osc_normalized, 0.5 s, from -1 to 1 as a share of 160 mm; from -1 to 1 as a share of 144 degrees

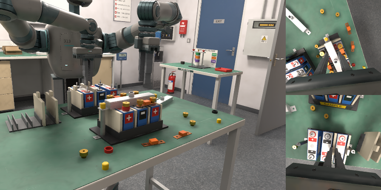R 383 -10 139, 1 0 -100, 21 -98 0, 9. L 665 140 203, 0 -1 -100, 100 -5 0, 41. Base. Camera 1440 -287 378, -85 46 -26, 47 88 5

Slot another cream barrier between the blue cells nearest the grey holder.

[0.000, -0.003, -0.062, 0.000, 0.000, 0.000, 0.99, 0.000, 0.000, 0.000, 0.000, 0.000, 0.000, 0.36, 0.000, 0.000, 0.000]
